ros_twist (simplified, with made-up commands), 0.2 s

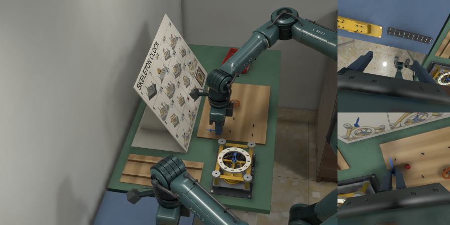R 478 -181 34, 0 0 -100, 2 -100 0, 12. L 515 307 172, 0 0 -100, 0 -100 0, 110. Base. Camera 323 913 1139, 21 -70 -68, -97 -22 -7

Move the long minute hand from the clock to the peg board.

right_twist: {linear: {x: 0.002, y: -0.001, z: -0.044}, angular: {x: 0.00, y: 0.02, z: 0.00}}
right_gripper: {position: 0.000}
left_twist: {linear: {x: 0.000, y: 0.000, z: 0.000}, angular: {x: 0.00, y: 0.00, z: 0.00}}
left_gripper: {position: 0.110}
cmd_vel: {linear: {x: 0.000, y: 0.000}, angular: {z: 0.00}}
